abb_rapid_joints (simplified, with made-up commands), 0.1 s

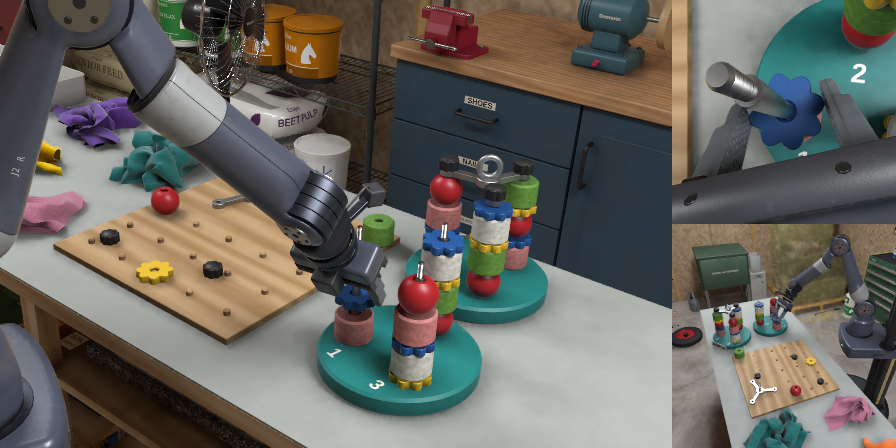R joints 17 35 97 54 35 -92, 568 -44 106, 50 33 -80, 55 -83 0, 57. Torso joints 521. Base. Camera 49 -909 719, 43 78 -45, 88 -47 4
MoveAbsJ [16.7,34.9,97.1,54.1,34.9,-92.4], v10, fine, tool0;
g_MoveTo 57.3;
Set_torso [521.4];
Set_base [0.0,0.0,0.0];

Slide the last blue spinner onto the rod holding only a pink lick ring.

MoveAbsJ [16.8,36.9,97.6,57.0,33.5,-96.1], v150, fine, tool0;
g_MoveTo 74.3;
Set_base [-0.1,0.1,0.0];
